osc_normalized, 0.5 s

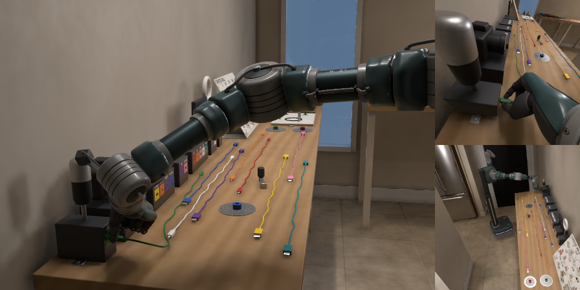R 642 -389 54, 41 -26 -87, -53 -85 0, 0, tips 13 37 123, 16 58 126, 6 45 63, -10 43 56, -22 42 51. Base. Camera 534 540 454, -11 -97 -23, -99 12 -2

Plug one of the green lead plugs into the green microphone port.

[-0.030, 0.013, 0.027, 0.000, 0.000, 0.000, 0.79, 0.003, -0.057, 0.000, -0.009, 0.079, -0.002, 0.000, -0.012, 0.019, 0.002, -0.010, 0.022, -0.004, -0.001, 0.015, 0.002, 0.000, 0.001]
